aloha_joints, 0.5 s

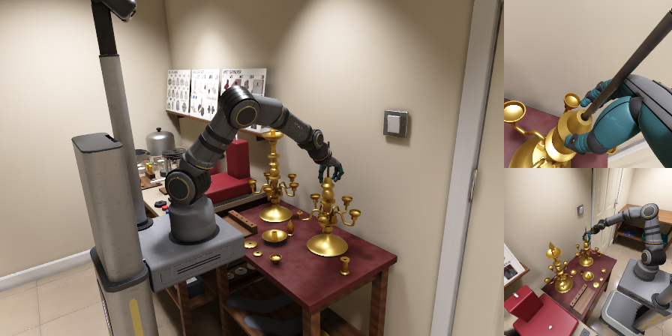R joints 53 33 52 104 -37 18 37, 575 -37 276, 8 30 -95, 97 -25 0, 40, tips 12 13 105, 20 66 106, 5 66 105. Torso joints 582. Base. Camera -271 -860 704, 51 80 -31, 83 -55 -6
[0.933, 0.581, 0.907, 1.810, -0.647, 0.312, 0.640, 0.50, 0.012, 0.013, 0.105, 0.020, 0.066, 0.106, 0.005, 0.066, 0.105, 0.582, 0.000, 0.000, 0.000]

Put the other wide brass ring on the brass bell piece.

[1.325, 0.533, 1.228, 1.950, -0.534, 0.378, 0.399, 0.86, 0.012, -0.002, 0.105, 0.020, 0.080, 0.106, 0.005, 0.080, 0.105, 0.582, 0.000, 0.000, 0.000]
